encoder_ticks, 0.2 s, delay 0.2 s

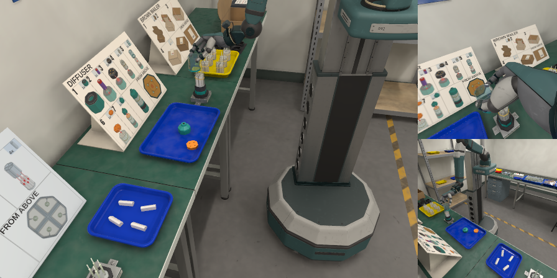R joints 99 59 111 -53 67, -2 -615 211, 45 -68 -57, -83 -55 0, 25, tips 15 19 124, 15 75 125, 6 44 63. Torso joints 833. Base. Camera 1120 -445 758, -76 -9 -65, -8 100 -5
3176,2716,3312,1451,2812,25,15,19,124,15,75,125,6,44,63,833,0,0,2048

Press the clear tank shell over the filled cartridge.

3213,2762,3299,1417,2811,10,16,31,122,16,64,124,6,45,62,833,0,0,2048
